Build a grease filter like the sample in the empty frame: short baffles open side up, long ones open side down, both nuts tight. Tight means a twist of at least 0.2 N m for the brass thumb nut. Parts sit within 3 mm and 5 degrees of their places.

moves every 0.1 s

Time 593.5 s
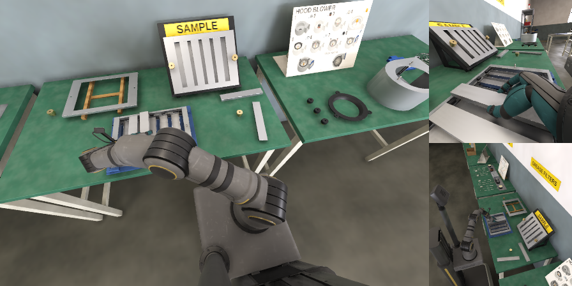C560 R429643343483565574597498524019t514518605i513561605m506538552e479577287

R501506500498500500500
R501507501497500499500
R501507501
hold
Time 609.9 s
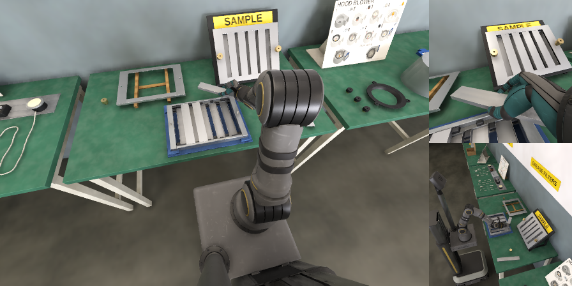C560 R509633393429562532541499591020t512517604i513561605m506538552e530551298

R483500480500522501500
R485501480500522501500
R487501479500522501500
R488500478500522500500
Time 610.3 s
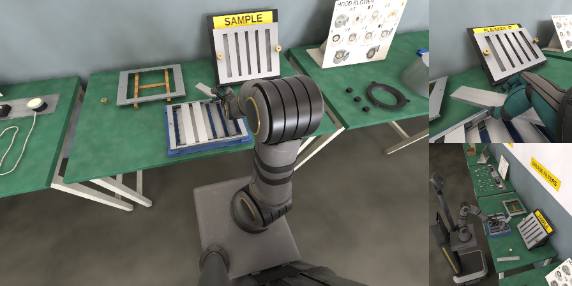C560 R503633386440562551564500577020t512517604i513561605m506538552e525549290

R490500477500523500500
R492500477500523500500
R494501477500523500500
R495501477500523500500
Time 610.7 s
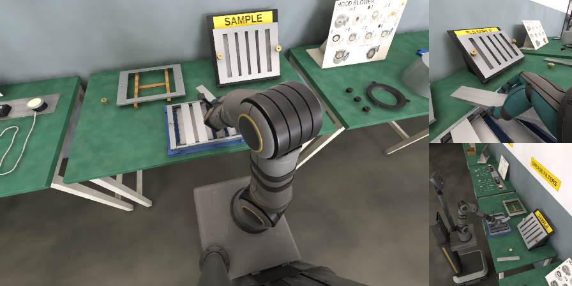C560 R500633378456562565583500556020t512517604i513561605m506538552e522548285

R494502477501523500500
R494502478501522500500
R494505478501521500500
R495508479500519500500
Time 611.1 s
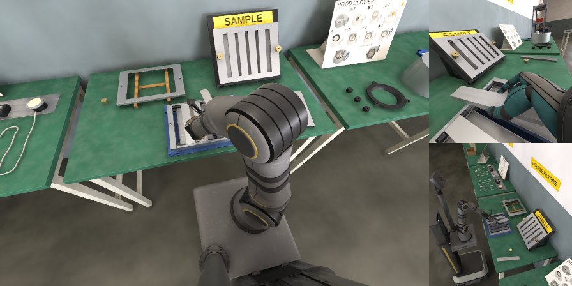C560 R499635369475561575595500532020t512517604i513561605m506538552e517549284

R496512483500513500500
R497514490
R500510496
R500505499
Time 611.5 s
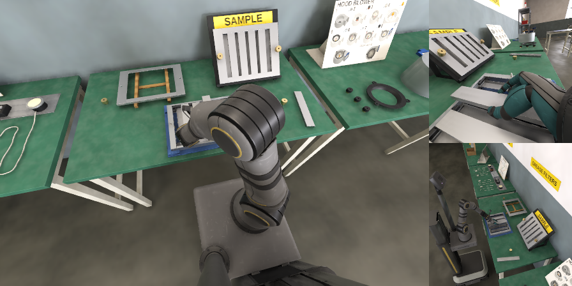C560 R498639364483561577598500521020t512517604i513561605m506538552e512551286

hold
hold
hold
R501504500501501500500
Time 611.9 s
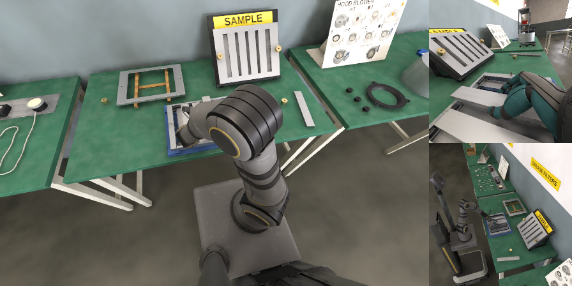C560 R497640364483561577598500521020t512517604i513561605m506538552e512551286

R501509499
R501509498
R501506498
R501505499499500500500
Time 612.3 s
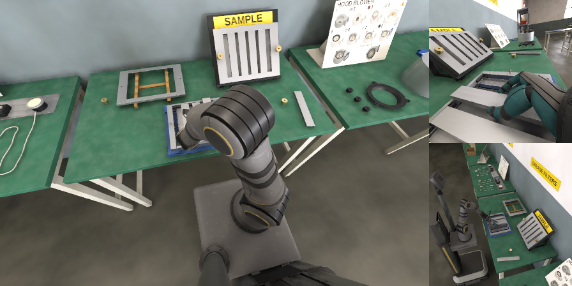C560 R498643363484561578598500520020t512517604i513561605m506538552e510552287

R501507500498500500500
R501508500497500500500
R501507500
hold
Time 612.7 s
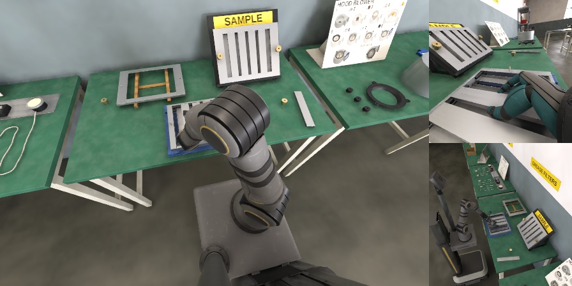C560 R498645363484563576598500520020t513517604i513561605m506538552e508553288

hold
hold
Rt499509499i501491498
Rt500503500i501497500
Rt500499500i500501500
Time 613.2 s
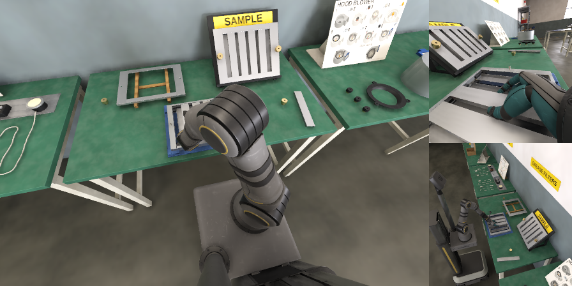C560 R498646363484563576598500520020t513517605i513561605m506538552e508553288

Rt500499500i500502500
Rt500498500
R501500501i500501500
R501498501i500501500
R501489501
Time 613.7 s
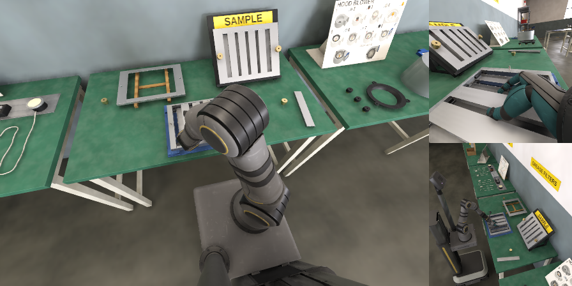C560 R498645363484563576598500520024t513514605i513563605m506538552e508553288

R504477502i500501500m500500502
R517470508500501500500m500499505
R533470514499503500500
R547479520499503500500m500500505
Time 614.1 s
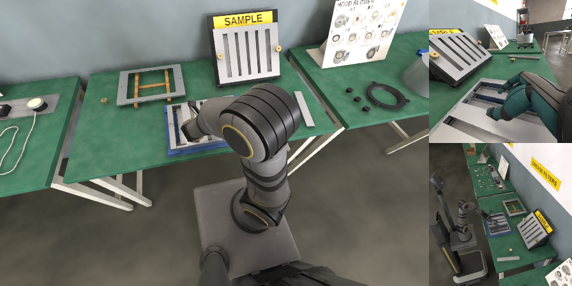C560 R505635367486563576598501518024t513514605i513564605m506537557e517549285

R555489523500503500500m500500505
R558497524500503500500
R559499525500503500500m499499503
R561500524500503500500
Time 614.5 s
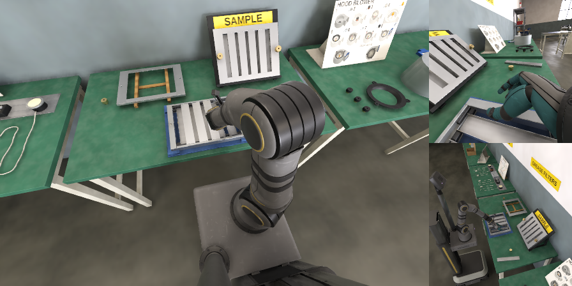C560 R526634376488564576599501515024t513514605i513564605m505537561e523548285

R561500522500503500500
R562500519500504499500m500500501
R562500517500504499500
R563499515500503500500
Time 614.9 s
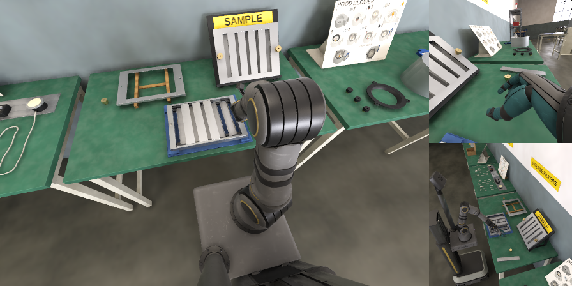C560 R549634383492564577599500511024t513514605i513564605m505536562e526548289

R563500512500503500500
R564499507500503500500e504505515
R564500503500504500500e506505516
R564499500
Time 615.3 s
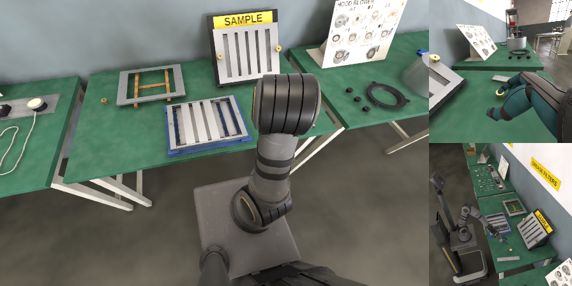C560 R573634385495564577600500507024t513514605i513564605m505536563e528550294

R564500497499503500500
R564501495499503500500
R562501494500504499500
R556505494500503499500
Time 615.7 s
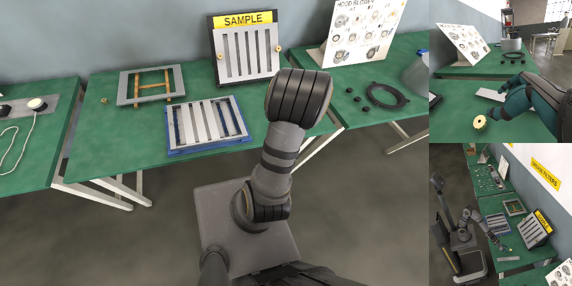C560 R596634383498564577600500503024t513514605i513564605m505536563e535552299

R546509495500502500500
R532514497500502500500
R519516498
R508513499
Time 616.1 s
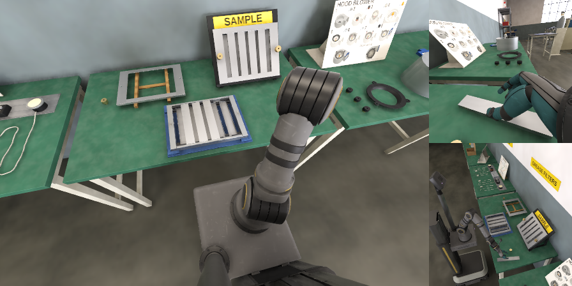C560 R607639382499564577600500501024t513514605i513564605m505536563e542555304

hold
hold
hold
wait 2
R501507503500499500500t500496500i500504500
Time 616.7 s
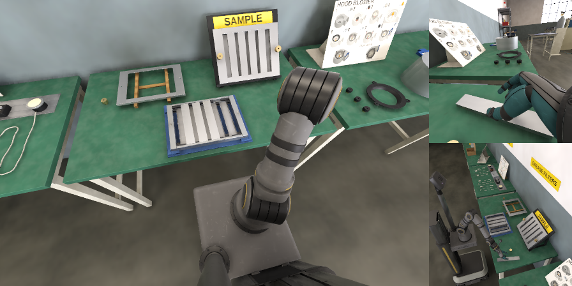C560 R607640382500564577600500501024t513514605i513564605m505536563e543556305

R502514505
R502520505
R502521504500499500500
R501518502
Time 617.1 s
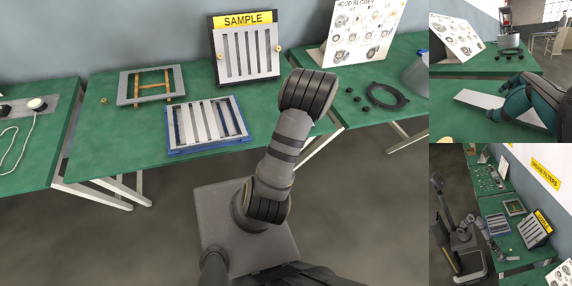C560 R608647384499564577600500502029t512511605i513568605m505536563e546559309

R500513501
R500507500
hold
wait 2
Rt500504500i500497500
